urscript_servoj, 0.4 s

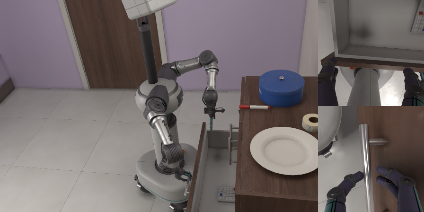R joints 61 54 24 116 -41 61 -35, 161 -230 81, 55 18 -81, 83 2 56, 16, tips 0 -15 97, 8 12 96, -8 11 96. L joints 112 5 59 105 106 58 -1, 276 -7 290, 0 0 -100, 0 -100 0, 83, tips 0 50 96, 8 -49 97, -8 -49 97. Torso joints 21. Camera 469 -1485 1485, -25 78 -57, 97 22 -13
servoj([1.0586, 0.9357, 0.4155, 2.0272, -0.7107, 1.0581, -0.6120]) # right
rq_move(206) # right
set_thumb([0.000, -0.015, 0.097]) # right
set_index([0.008, 0.012, 0.096]) # right
set_middle([-0.008, 0.011, 0.096]) # right
servoj([1.9535, 0.0943, 1.0317, 1.8388, 1.8576, 1.0139, -0.0142]) # left
rq_move(0) # left
set_thumb([0.000, 0.050, 0.096]) # left
set_index([0.008, -0.049, 0.097]) # left
set_middle([-0.008, -0.049, 0.097]) # left
set_torso([0.021])

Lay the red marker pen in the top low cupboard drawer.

servoj([1.6225, 1.1328, 0.0159, 2.2691, -0.6556, 0.6694, -0.7884]) # right
rq_move(148) # right
set_thumb([0.000, -0.024, 0.095]) # right
set_index([0.008, 0.023, 0.097]) # right
set_middle([-0.008, 0.022, 0.096]) # right
